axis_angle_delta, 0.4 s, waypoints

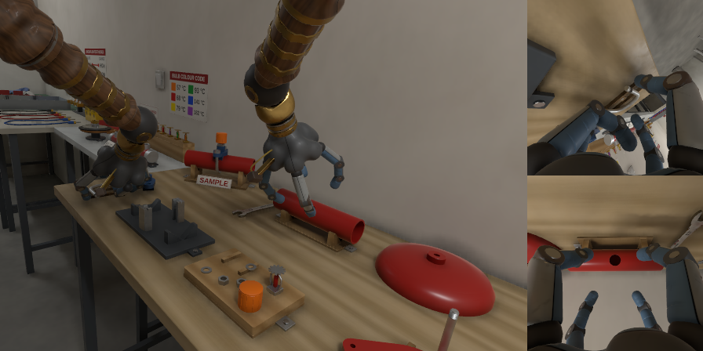R 779 -174 1003, 57 0 -82, 59 70 41, 110, tips 0 -65 179, 65 0 179, 0 64 179, -65 0 179. L 501 287 902, -1 64 -77, -100 -2 0, 100, tips 0 60 179, -26 0 113, 0 -60 179, -60 0 179. Base. Camera 199 -593 1238, 69 67 -29, 71 -69 9

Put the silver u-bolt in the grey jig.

right position: 0.0 0.0 0.0; gripper: 11.0; thumb: 0.0 0.0 0.0; index: 0.0 0.0 0.0; middle: 0.0 0.0 0.0; ring: 0.0 0.0 0.0
left position: 0.0 0.2 -0.2; rotation: -0.72 -0.54 -0.43 0.1; gripper: 10.0; thumb: 0.0 0.0 0.0; index: 0.0 0.0 0.0; middle: 0.0 -0.1 0.0; ring: -0.1 0.0 0.0
base: 0.0 0.0 0.0
